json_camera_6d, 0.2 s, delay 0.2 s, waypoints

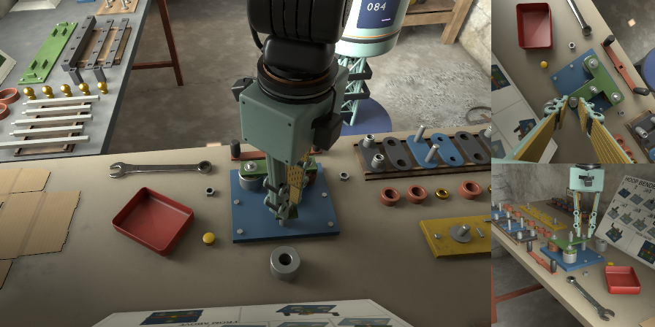R 69 59 559, 5 65 76, 63 -61 49, 28. Camera 562, -5 -65 -76
{"arm": {"position": [0.069, 0.059, 0.559], "rotation": [-0.778, -0.453, 0.435, 0.626, -0.610, 0.485], "gripper": 0.028}}

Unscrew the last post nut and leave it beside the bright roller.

{"arm": {"position": [0.070, 0.059, 0.560], "rotation": [-0.454, -0.663, 0.596, 0.890, -0.372, 0.263], "gripper": 0.000}}
